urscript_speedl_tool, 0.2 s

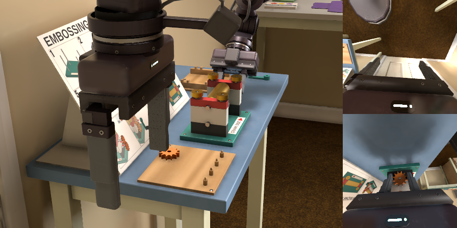R 125 442 1142, -25 73 -64, 93 0 -37, 40. L -41 240 441, 0 100 0, -36 0 -93, 110. Base. Camera 484, -1 39 92, 100 2 0

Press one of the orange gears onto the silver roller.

speedl(in_tool([-0.005, 0.001, 0.002, 0.00, 0.00, 0.00]), a=5) # right
rq_move(185) # right
speedl(in_tool([0.000, 0.000, 0.000, 0.00, 0.00, 0.00]), a=5) # left
rq_move(0) # left
set_base([0.000, 0.000, 0.00])
